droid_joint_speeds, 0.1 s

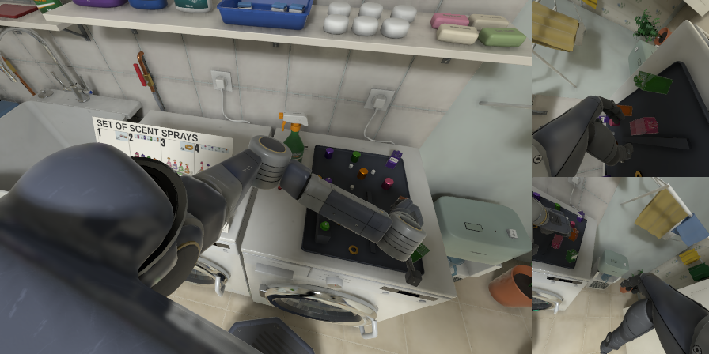R joints 96 49 -59 132 61 -101 10, 344 -343 254, 0 0 -100, 100 0 0, 96, tips 15 -12 123, 21 106 124, 4 106 125, -13 107 122, -28 104 102. L joints 6 63 -97 78 12 -71 45, 554 -30 81, 36 41 -84, -81 59 -6, 45, tips 15 -17 124, 23 -77 125, 6 -78 125, -10 -40 66, -21 -39 60. Torso joints 673. Base. Head 39 52. Camera 92 46 678, 48 39 -79, 63 -78 0

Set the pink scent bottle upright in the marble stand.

[0.00, 0.00, 0.00, 0.00, 0.00, 0.00, 0.00, 0.00, 0.000, 0.000, 0.000, 0.000, 0.000, 0.000, 0.000, 0.000, 0.000, 0.000, 0.000, 0.000, 0.000, 0.000, 0.000, 0.25, 0.03, -0.25, 0.13, -0.04, 0.56, -0.44, 0.52, 0.000, 0.000, 0.000, 0.000, 0.000, 0.000, 0.000, 0.000, 0.000, 0.000, 0.000, 0.000, 0.000, 0.000, 0.000, 0.000, 0.000, 0.000, 0.00, 0.00, 0.00]
